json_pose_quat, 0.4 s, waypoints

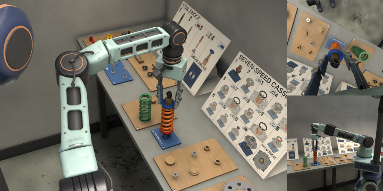R 606 -11 192, 0 0 -100, 4 100 0, 50. Base. Camera -369 -291 1053, 72 28 -64, 37 -93 1
{"arm": {"position": [0.606, -0.011, 0.192], "rotation": [0.001, 0.018, 1.000, 0.000], "gripper": 0.050}, "base": [0.000, 0.000, 0.000]}

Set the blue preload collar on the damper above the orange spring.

{"arm": {"rotation": [0.001, 0.019, 1.000, -0.001], "gripper": 0.062}, "base": [0.000, 0.000, 0.001]}
